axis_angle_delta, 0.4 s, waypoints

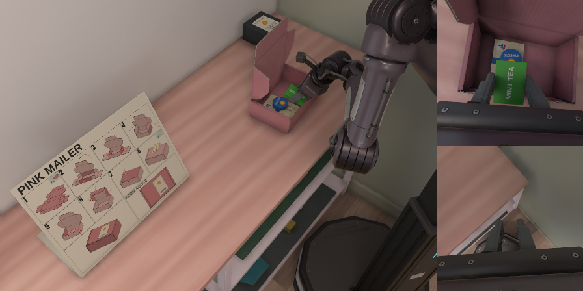R 407 -155 132, 40 0 -92, 0 -100 0, 22. L 369 260 109, 43 28 -86, 70 -70 12, 48. Base. Camera -569 742 1076, 62 -15 -77, -23 -97 0

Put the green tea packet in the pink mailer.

right position: 0.1 0.0 -0.1
left position: 10.0 -2.6 -0.1; rotation: -0.16 0.96 -0.23 12.5; gripper: 4.7
base: 0.0 0.0 0.0
